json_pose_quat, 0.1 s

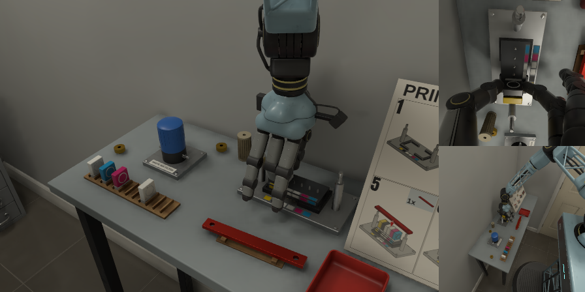R 563 -416 64, 2 -2 -100, -99 14 -2, 32, tips 0 -27 175, 30 95 176, 0 29 177, -30 100 175. Camera -22 -605 536, 71 42 -56, 47 -88 -6
{"arm": {"position": [0.563, -0.416, 0.064], "rotation": [0.003, -0.656, 0.754, -0.013], "gripper": 0.032, "thumb": [0.000, -0.027, 0.175], "index": [0.030, 0.095, 0.176], "middle": [0.000, 0.029, 0.177], "ring": [-0.030, 0.100, 0.175]}}

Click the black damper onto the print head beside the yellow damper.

{"arm": {"position": [0.563, -0.415, 0.083], "rotation": [0.004, -0.656, 0.754, -0.014], "gripper": 0.044, "thumb": [0.000, -0.035, 0.175], "index": [0.030, 0.104, 0.171], "middle": [0.000, 0.035, 0.177], "ring": [-0.030, 0.108, 0.169]}}
